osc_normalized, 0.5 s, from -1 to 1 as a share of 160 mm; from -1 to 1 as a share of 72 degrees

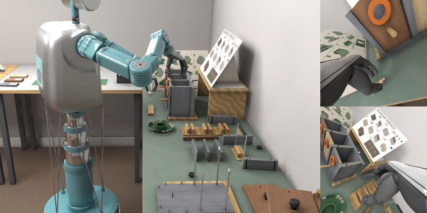R 461 -311 303, 0 0 -100, 100 0 0, 60, tips 15 9 124, 24 84 126, 7 84 125. L 591 235 39, 0 0 -100, -99 13 0, 30, tips 15 -24 124, 24 -69 125, 6 -69 125. Base. Camera -421 -1787 788, 44 82 -36, 88 -47 2

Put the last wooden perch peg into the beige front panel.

[0.000, 0.000, 0.000, 0.000, 0.000, 0.000, -0.26, 0.000, 0.000, 0.000, 0.000, 0.000, 0.000, 0.000, 0.000, 0.000, -0.001, 0.026, -0.114, -0.001, 0.000, 0.060, 0.38, 0.000, 0.000, 0.000, 0.000, 0.000, 0.000, 0.000, 0.000, 0.000, 0.000, 0.000, 0.000]
